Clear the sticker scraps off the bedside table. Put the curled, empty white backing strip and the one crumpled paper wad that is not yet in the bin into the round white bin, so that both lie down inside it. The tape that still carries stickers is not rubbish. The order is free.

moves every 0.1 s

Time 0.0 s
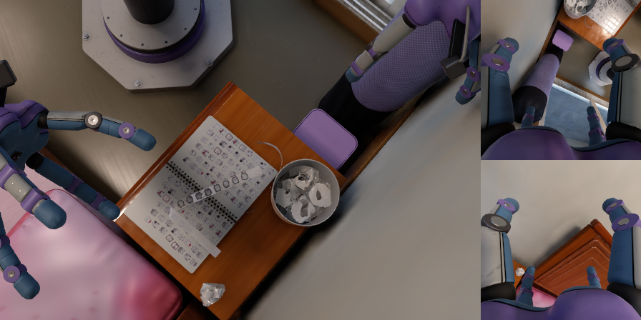C581 R453639252580507441441504420195t500390679i609500679m500609679r391500679 L562656318500600500417500444195t500610679i610500679m500390679r390500679

Lt500499500i499500500m500501500r501500500
L498504500498500498500t500488500i488500500m500512500r512500500
L494511499495501496500i488500500m500512500r512500500
L489520498492501493500t500490500i489500500m500511500r511500500
L485528497490500491500t500494500i489500500m500511500r511500500
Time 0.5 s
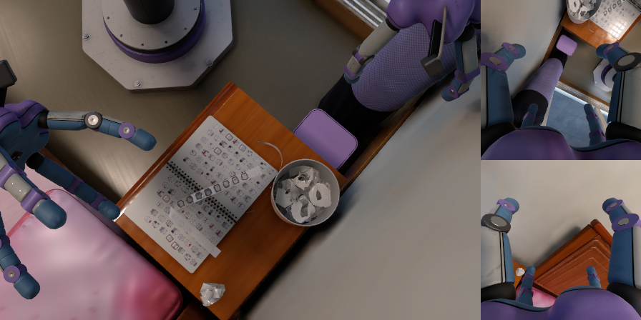C581 R453639252580507441441504420195t500390679i609500679m500609679r391500679 L560660317505600494417501445175t500597679i597500679m500403679r403500679

L481534496488500490500t500495500i489500500m500511500r511500500
L479537495485501489500t500495500i489500500m500511500r511500500
L481533496485501490500t500493500i489500500m500511500r511500500
L485526497488500492500t500492500i489500500m500511500r511500500
L489521497490500494500t500492500i489500500m500511500r511500500
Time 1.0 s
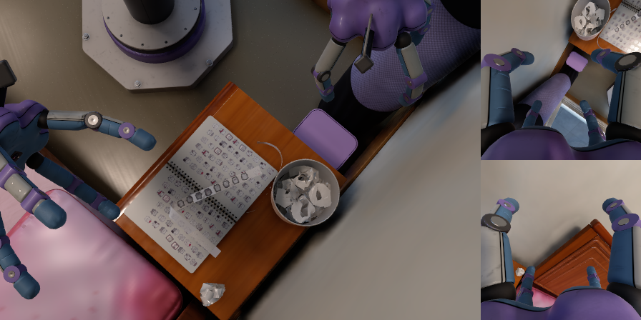C581 R453639252580507441441504420195t500390679i609500679m500609679r391500679 L551678314523593471417503444144t500585679i578500679m500422679r422500679

L489521498490500495500t500491500i489500500m500511500r511500500
L489520499490501494500t500491500i488500500m500512500r512500500
L489520498490501494500t500491500i488500500m500512500r512500500
L489520498490500494500t500491500i488500500m500512500r512500500
L490521498491500495500t500489500i488500500m500512500r512500500
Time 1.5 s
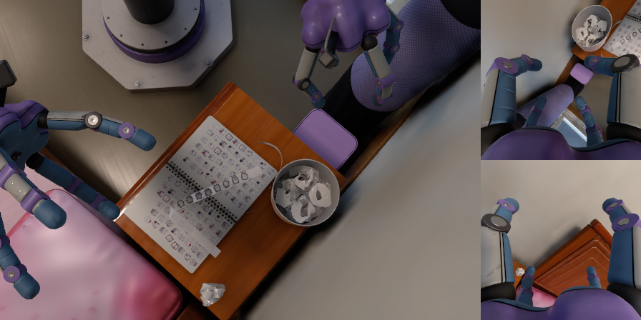C581 R453639252580507441441504420195t500390679i609500679m500609679r391500679 L545688312532584456417502444111t500571679i560500679m500440679r440500679

L489521498491501495500t500489500i488500500m500512500r512500500
L490521498491501494500t500488500i487500500m500513500r513500500
L489520498490501494500t500488500i487500500m500513500r513500500
L490521498490501495500t500487500i487500500m500513500r513500500
L488526498489501494500t500487500i487500500m500513500r513500500
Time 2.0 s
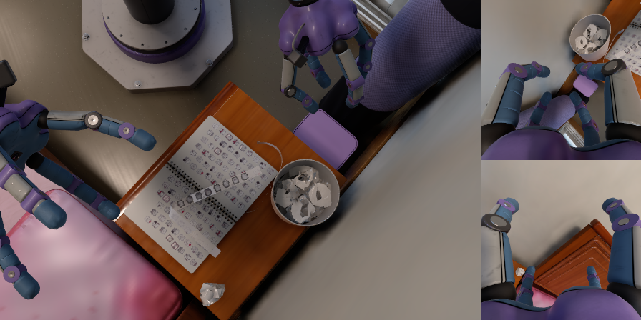C581 R453639252580507441441504420195t500390679i609500679m500609679r391500679 L541698310539572442417501445072t500551679i541500679m500459679r459500679

L486533497487501492500t500487500i487500500m500513500r513500500
L483537497486502492500t500487499i488500499m500512499r512500499
L484535496487504493500t500487499i493500499m500507499r507500499
L485533497490504495500t500487500i496500500m500504500r504500500
L487527497493505497500t500497499i493500498m500507498r507500498
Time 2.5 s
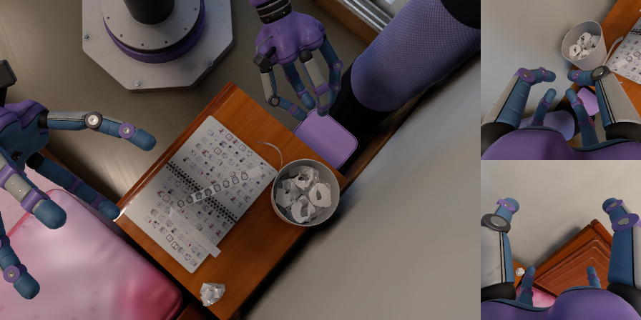C581 R453639252580507441440504420195t500390679i609500679m500609679r391500679 L533715308543554427414499449038t500530679i528500679m500472679r472500679

L488521497495505498500t500489494i478500490m500522490r522500490
L489517497496504498500t500495498i494500497m500506497r506500497
L490515497497504499500t500489496i490500494m500510494r510500494
L492512496497505500500t500503504i512500506m500488506r487500506
L495511497498505501500t500502501i502500501m500498501r498500501
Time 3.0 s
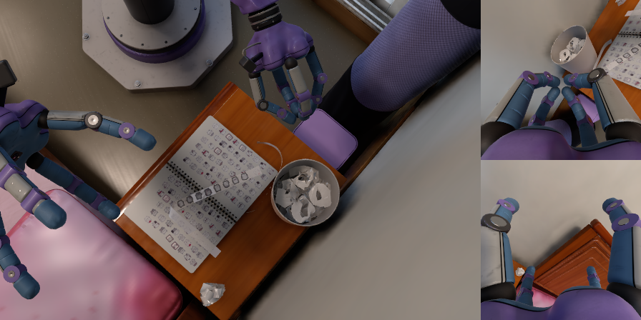C581 R453639252580507441440504420195t500390679i609500679m500609679r391500679 L528722306538548421410498456023t500523677i519500676m500481676r481500676

L494512498499506502500t500505503i511500505m500489505r489500505
L495512499498508504500
L497512499497510505500t500502502
L498511497498510504500
L497510497500509503500
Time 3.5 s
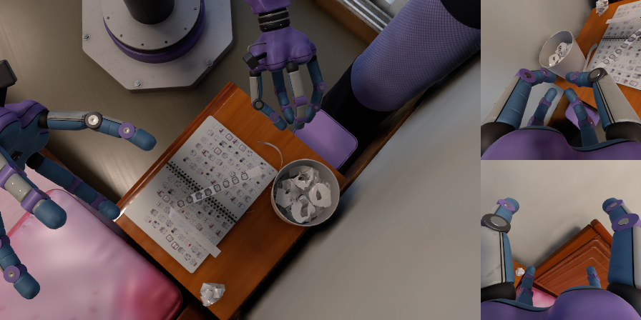C581 R453639252580507441441504420195t500390679i609500679m500609679r391500679 L525728304523547415405491470033t500527679i526500678m500474678r474500678

L496510497502507503500
L495510497504507503500
L495510496505506502500
L496511497506505502500
L495511496507505502500
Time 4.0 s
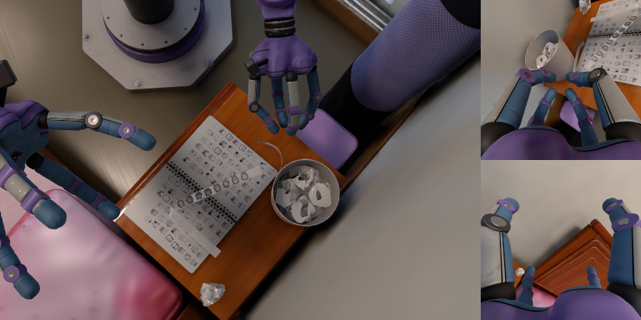C581 R453639252580507441440504420195t500390679i609500679m500609679r391500679 L522733303511554417403489480034t500527679i526500678m500474678r474500678

L496510495509504502500
L495511496510503501500
L495511495511502500500
L494512494513502500500
L494511493514501500500
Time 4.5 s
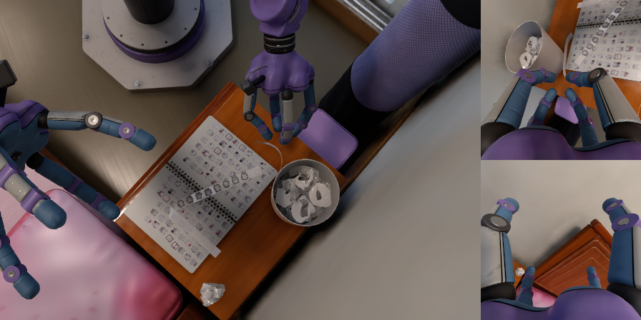C581 R453639252580507441440504420195t500390679i609500679m500609679r391500679 L519739300507569428402492483034t500527679i526500678m500474678r474500679

L494512494515499499500
L494512494516498498500
L494511494515498497500
L496507496511498498500
L498504499
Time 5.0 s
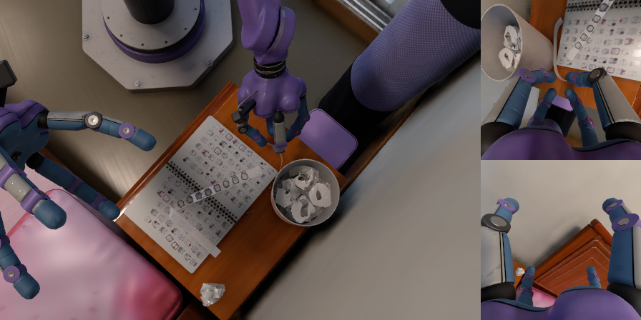C581 R453639252580507441440504420195t500390679i609500679m500609679r391500679 L517745298511584446402499479034t500527679i526500679m500474678r474500679

hold
hold
hold
L501503497
L503508494500500499500
L504512492
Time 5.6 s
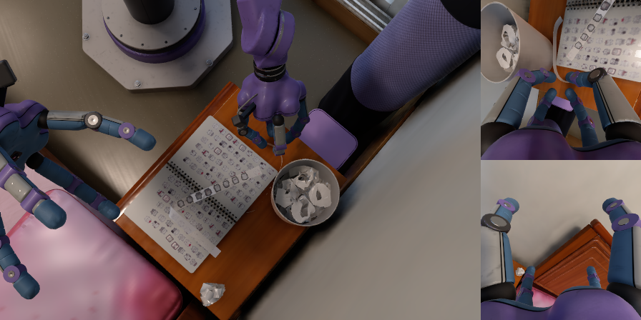C581 R453639252580507441440504420195t500390679i609500679m500609679r391500679 L517747297511584446402499479034t500527679i526500679m500474678r474500679

L504514493
L503514494
L502514497
L501512499
L500510500t500494499i496500500m500504500r504500500
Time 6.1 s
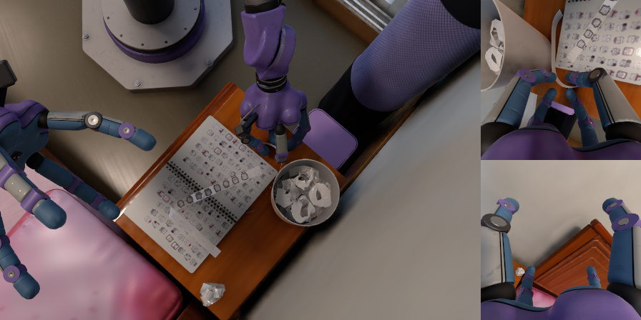C581 R453639252580507441440504420195t500390679i609500679m500609679r391500679 L519754295511584446402500479034t500527679i526500679m500474678r474500679

L500506500t500495499
L500504501t500495500i495500500m500505500r505500500
Lt500496500i495500500m500505500r505500500
L500502500t500496500i495500500m500505500r505500500
Lt500496500i495500500m500505500r505500500
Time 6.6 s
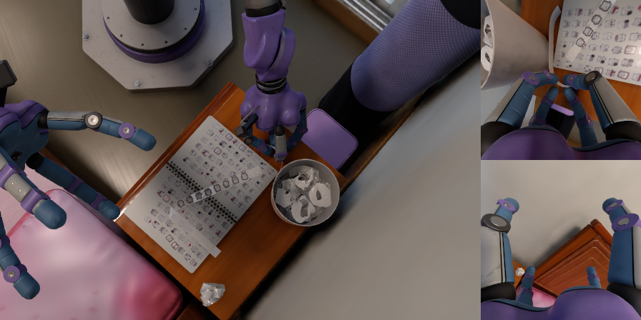C581 R453639252580507441441504420195t500390679i609500679m500609679r391500679 L519756295511584446402500479019t500519678i520500679m500480679r480500679

L500502500t500496500i495500500m500505500r505500500
L500502500t500496500i495500500m500505500r505500500
L500502500t500496500i495500500m500505500r505500500
Lt500496501i494500500m500506500r506500500
L500502500t500496501i494500500m500506500r506500500
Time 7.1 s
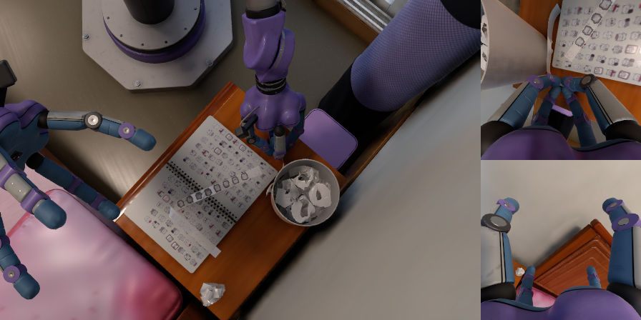C581 R453639252580507441441504420195t500390679i609500679m500609679r391500679 L518757295511584447402500479006t500513679i513500680m500487680r487500680

Lt500495500i493500499m500506499r507500499
Lt500493499i491500501m500509501r510500501
L500500501t500492499i490500500m500509500r505500499
Lt500491498i490500497m500510497r507501497
Lt500489494i484500493m499516492r515501494
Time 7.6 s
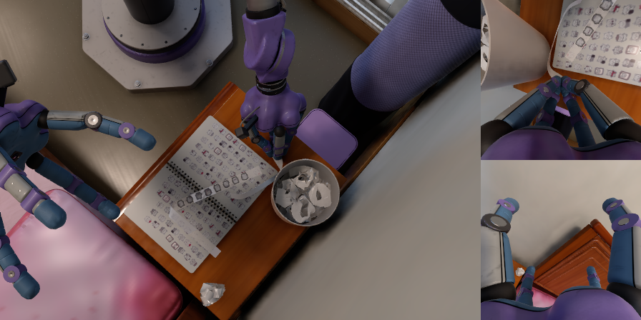C581 R453639252580507441441504420195t500390679i609500679m500609679r391500679 L519757294511584446402500479003t500511683i511500684m500488684r489499683

Lt500485491i478500489m500523489r522501491
Lt500483489i474500486m499527486r525501488
Lt500483490m499527486r524501487
hold
hold
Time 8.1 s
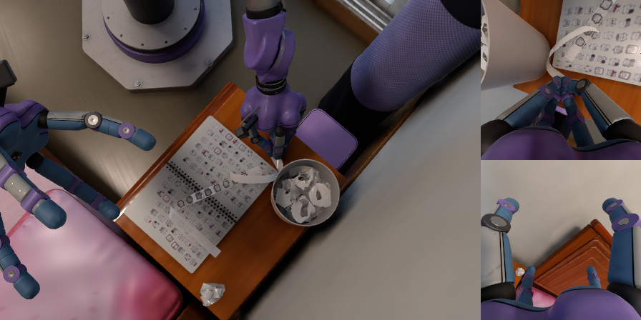C581 R453639252580507441441504420195t500390679i609500679m500609679r391500679 L519757295511584446402500479002t500511682i510501684m502489684r492499683

L500497501
L500491502
L499482502t500485492i477499488m498523488r521501489
L499475502t500488493i482499491m498518491r516501492
L500469503t500488494i483499492m499517492r515501493
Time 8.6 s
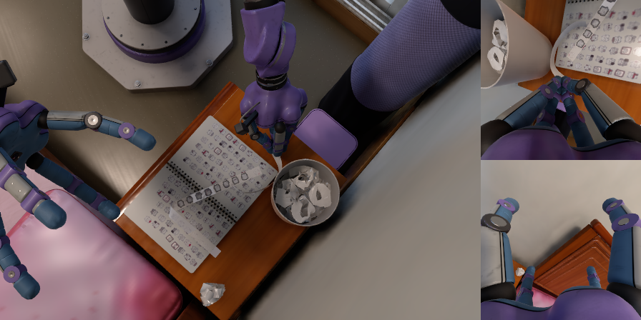C581 R453639252580507441441504420195t500390679i609500679m500609679r391500679 L518751296511584447402500479002t500512682i510501684m501490683r491500683

L502463503t500487493i481499491m499518491r517500492
L504458502t500485492i479499489m499521490r520500490
L507455501499500499500t500484491i477499488m499523488r521500489
L512453500t500483491i476499488m499524488r523500488
L516450499t500482490i476499487m499526486r524500487
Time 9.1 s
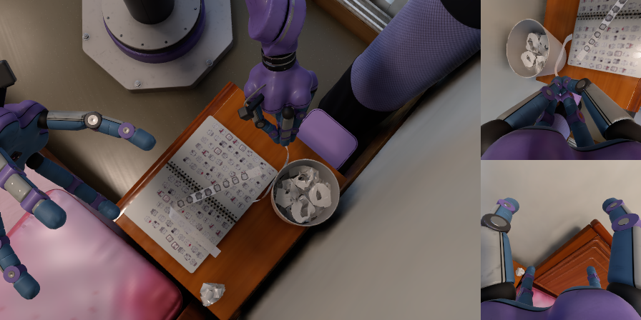C581 R453639252580507441441504420195t500390679i609500679m500609679r391500679 L521729297512583446402500479003t500511682i509501683m501489684r492499683

L520448498
L521448497
L521449497
L521450496
L520454493
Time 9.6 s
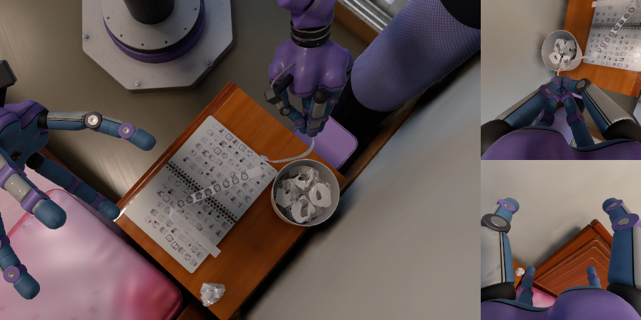C581 R453639252580507441441504420195t500390679i609500679m500609679r391500679 L532702296512583446402500479002t500511682i510501684m502489684r492499683

L518461488
L515470482
L512480476t500486493i480499490m498521490r518501491
L510487471t500489494i484499492m498516492r514501493
L508493469
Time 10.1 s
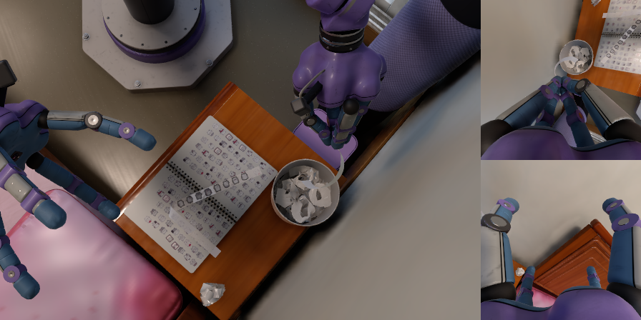C581 R453639252580507441440504420195t500390679i609500679m500609679r391500679 L539688286512583446402500479003t500511682i510501684m502489684r492499683

L506495473t500488494m498518492r515501493
L504497481t500487493i481500491m498520490r516501492
L502499489t500486492i480500490m498522489r518501491
L500500496t500489494i484500492m498518492r514501493
hold
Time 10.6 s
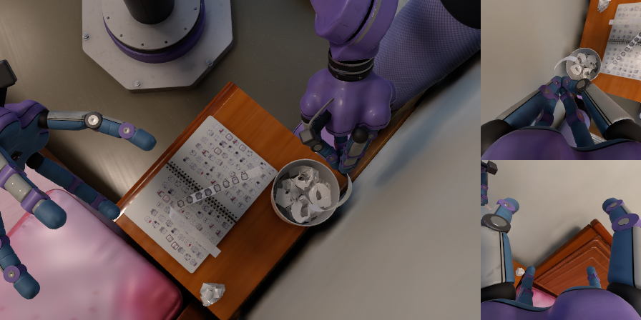C581 R453639252580507441440504420195t500390679i609500679m500609679r391500679 L541686277512583446402500479003t500511682i510500684m502488684r492499683

hold
hold
hold
hold
hold
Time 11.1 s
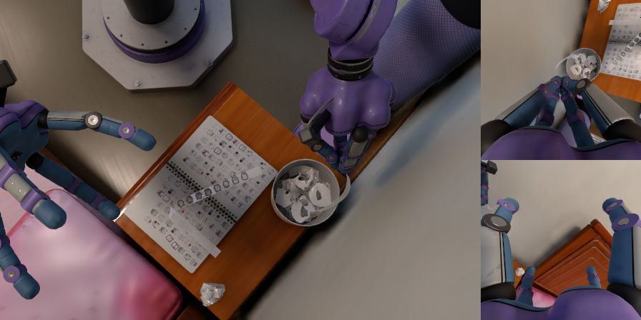C581 R453639252580507441441504420195t500390679i609500679m500609679r391500679 L541686278512583446402500479003t500511682i510500684m501488684r491499683

hold
hold
hold
hold
hold
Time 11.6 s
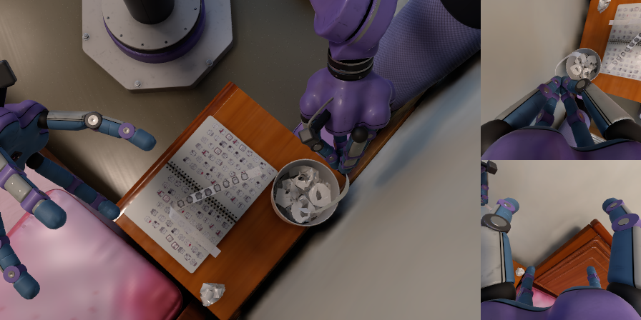C581 R453639252580507441441504420195t500390679i609500679m500609679r391500679 L541686278512583446402500479003t500511682i510500684m501488684r491499683

hold
hold
hold
hold
hold
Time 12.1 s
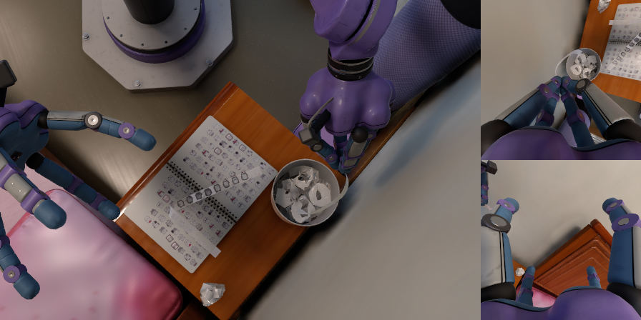C581 R453639252580507441441504420195t500390679i609500679m500609679r391500679 L541686278512583446402500479003t500511682i510500684m501488684r491499683

hold
hold
hold
hold
hold
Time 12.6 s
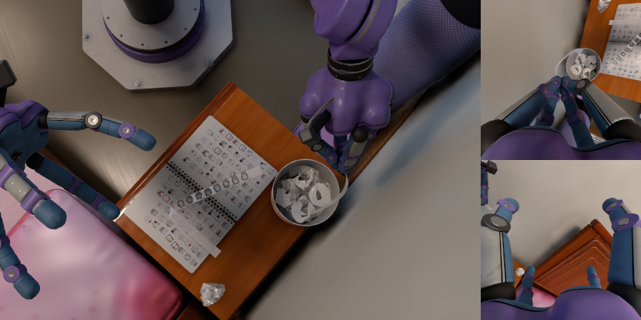C581 R453639252580507441441504420195t500390679i609500679m500609679r391500679 L541686278512583446402500479003t500511682i510500684m501488684r491499683

hold
hold
hold
hold
hold
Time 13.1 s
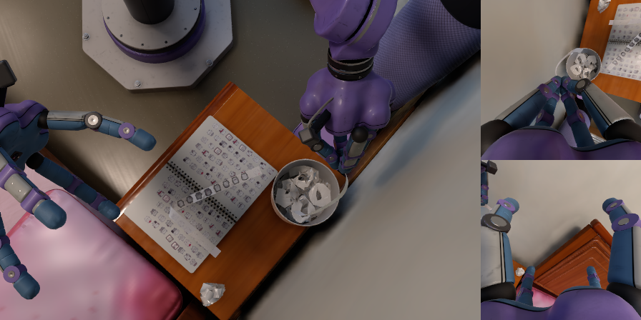C581 R453639252580507441441504420195t500390679i609500679m500609679r391500679 L541686278512583446402500479003t500511682i510500684m501488684r491499683

hold
hold
hold
hold
hold
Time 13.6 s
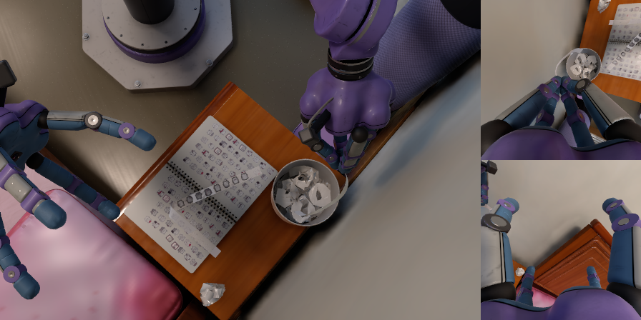C581 R453639252580507441441504420195t500390679i609500679m500609679r391500679 L541686278512583446402500479003t500511682i510500684m501488684r491499683

hold
hold
hold
hold
hold
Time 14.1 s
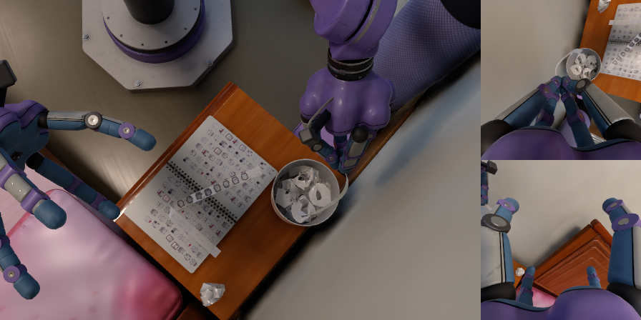C581 R453639252580507441441504420195t500390679i609500679m500609679r391500679 L541686278512583446402500479003t500511682i510500684m501488684r491499683

hold
hold
hold
hold
L500504501
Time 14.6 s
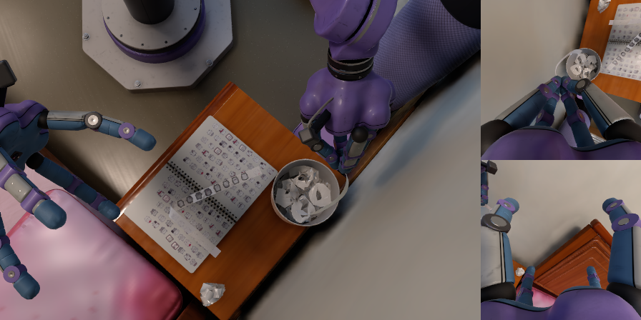C581 R453639252580507441441504420195t500390679i609500679m500609679r391500679 L541686278512583446402500479003t500511682i510500684m501488684r491499683

L500509502
L499517505
L498524506
L497529505
L497529502
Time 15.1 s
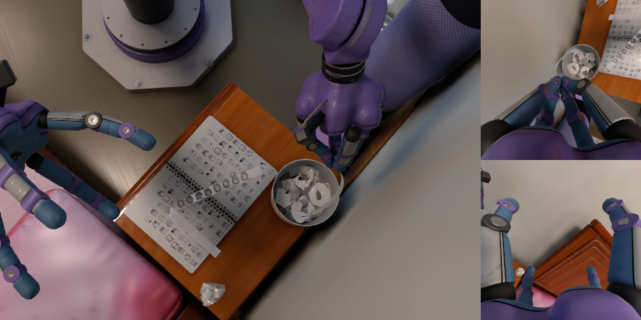C581 R453639252580507441441504420195t500390679i609500679m500609679r391500679 L540694279512583446402500479003t500511682i510500684m501488684r491499683

L495527497501500501500
L495525493502500501500
L495523491502500500500t500488494i482500491m499519491r516501492
L494523491502500500500t500487493i480500490m499521490r518501491
L494523490502500500500t500486492i479500489m498523489r519501490
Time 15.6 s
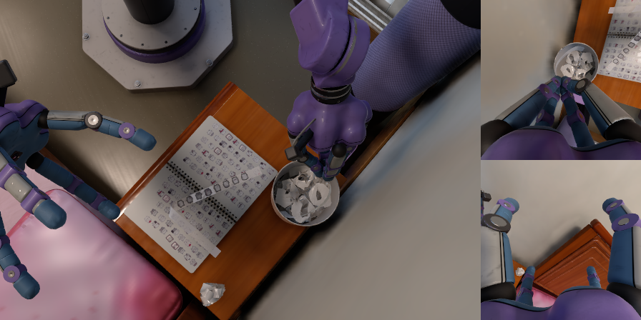C581 R453639252580507441440504420195t500390679i609500679m500609679r391500679 L538709276511585449402500479003t500511682i510501684m502489684r491499683

L495522490502500501500t500485492i477499488m498524488r521501489
L496521491502500501500t500483491i475499487m498525487r523501488
L496519492502500500500m498526486
L496518493502500500500r523501487
L497516494i475499487
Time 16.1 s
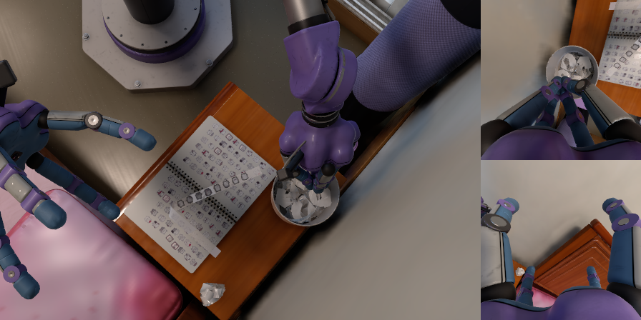C581 R453639252580507441440504420195t500390679i609500679m500609679r391500679 L536720272510587452402500479002t500511682i509501683m501489684r492499683

L497516495501500500500
L497516495502500500500
L498513495
L499509497501500501500
L499505499
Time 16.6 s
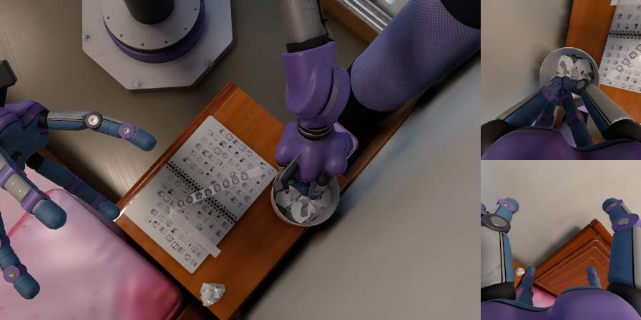C581 R453639252580507441440504420195t500390679i609500679m500609679r391500679 L534728269510588454402500479003t500511682i509500683m502489684r493499682

Lt500486492i480500490m498522489r517501491
L500500500t500489494i485500493m498517492r513501494
hold
hold
hold
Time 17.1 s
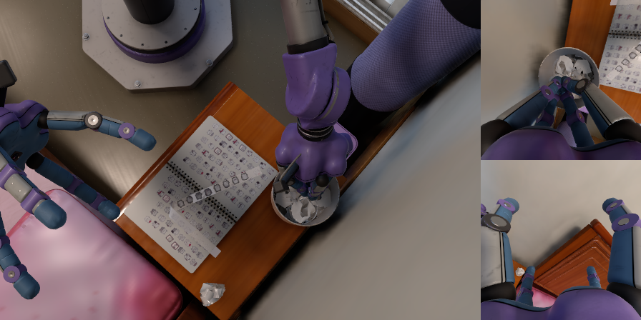C581 R453639252580507441441504420195t500390679i609500679m500609679r391500679 L534728269510588454402500479003t500511682i510501684m502488684r492499683

R501502500500499501500t500512500i488500500m500488500r512500500 Lt500490495i486499494m498516493r512501495
R502504500499498503500 Lt500496496i494499496m498508495r504501497
R503508500498496505500t500510499i489500499m500489499r511500499 Lt500505499i503499496m498498497r495501497
R504511500498495507500t500506499i490500499m500490499r510500499 Lt500507499i507499496m498491497r491501496
R505513499498494509500t500505500i489500500m500489500r511500500 Lt500503497r489500495
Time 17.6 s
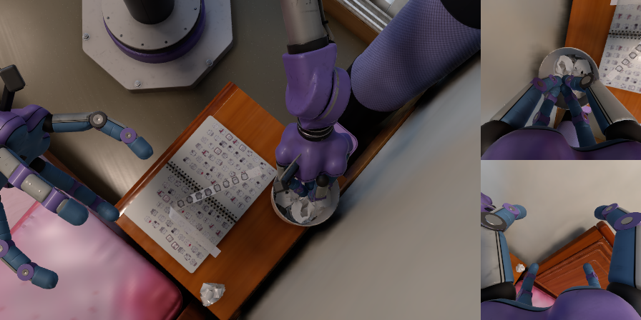C581 R455643252583512445445497416166t500406679i592500679m500592679r408500679 L534728269510588454402500479012t500517681i512501680m500485681r488500680

R506514500497493510500t500506500i488500500m500488500r512500500 L500499500t500498498i503499498m499499497r494500497
R506516500497493511500t500507500i487500500m500487500r512500500 L500495500t500508499i512500500m500491498r488500500
R506515500497493511500t500508500i488500500m500488500r512500500 L502491501
R506515500497492510500t500508500i488500500m500488500r512500500 L506487505500502498500i509500500r493500501
R506515499497492510500t500509500i488500500m500488500r512500500 L509486510501503496500
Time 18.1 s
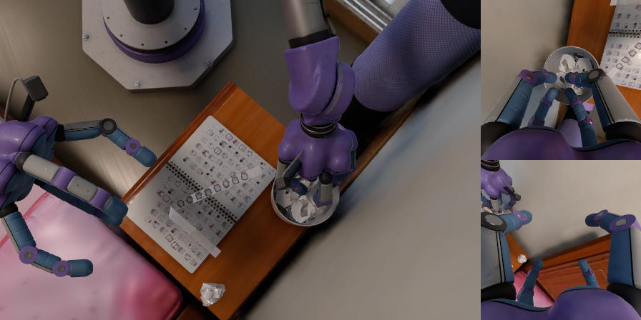C581 R458650253586523455457484411139t500416679i575500679m500575679r425500679 L535725270510588454402501480029t500525679i524500679m500476679r475500679

R506516500497493511500t500509500i488500500m500488500r512500500 L512492514502506492500m500498500
R506515500497493511500t500510500i488500500m500488500r512500500 L514498515503508489500
R505515500498493510500t500509500i488500500m500488500r512500500 L513502515503508488500
R504512500498494508500t500511500i488500500m500488500r512500500 L511502513502507490500
R503509500499496506500t500512500i488500500m500488500r512500500 L508502510502506493500
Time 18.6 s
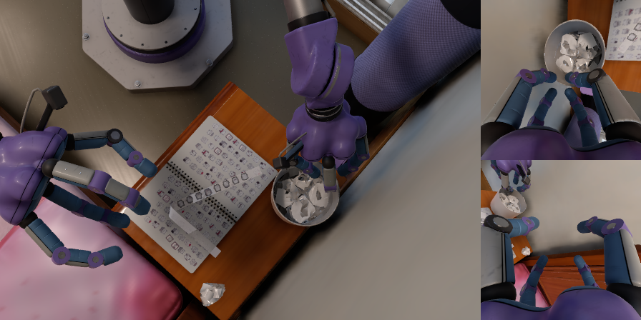C581 R461659253586537464474472408101t500434679i554500679m500554679r445500679 L542723278520588456402519494032t500525679i526500679m500474679r474500679

R502505500499497504500t500512500i488500500m500488500r512500500 L506502506501504495500
Rt500512500i488500500m500488500r512500500 L502501503
R500501500t500512500i488500500m500488500r512500500
Rt500512500i488500500m500488500r512500500
Rt500512500i488500500m500488500r512500500
